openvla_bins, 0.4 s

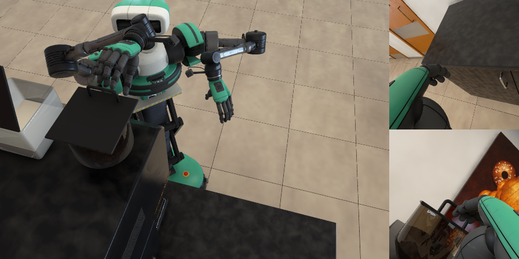R -191 -108 788, -23 97 -5, -13 -8 -99, 86, tips 15 -6 124, 21 95 126, 4 95 126, -13 98 122, -28 99 105. L 86 -84 1324, -5 59 81, -46 -73 51, 96, tips 15 23 118, 21 -116 118, 4 -117 119, -13 -117 115, -28 -113 96. Camera 1314, 1 -59 -81

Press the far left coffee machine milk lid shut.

70 106 95 112 126 131 237 128 128 128 128 131 127 128 131 128 128 129 128 128 128 128 128 128 128 128 128 128 255 128 128 128 128 128 128 128 128 128 128 128 128 128 128 128
